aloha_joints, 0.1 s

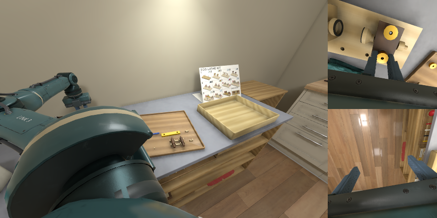R joints 126 22 -105 78 -57 97 -126, 479 -95 334, 0 0 -100, 0 100 0, 110. L joints 90 133 -91 68 90 -89 -161, -34 751 111, 0 0 -100, 99 -12 0, 23. Torso joints 371. Base. Head 57 34. Camera 77 74 497, 45 69 -57, 84 -54 0
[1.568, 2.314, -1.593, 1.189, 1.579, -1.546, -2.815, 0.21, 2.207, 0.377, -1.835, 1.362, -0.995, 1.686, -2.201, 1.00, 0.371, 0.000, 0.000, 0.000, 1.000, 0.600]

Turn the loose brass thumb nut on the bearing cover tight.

[1.567, 2.310, -1.593, 1.180, 1.588, -1.551, -2.590, 0.34, 2.207, 0.377, -1.835, 1.362, -0.995, 1.686, -2.201, 1.00, 0.371, 0.000, 0.000, 0.000, 0.999, 0.600]
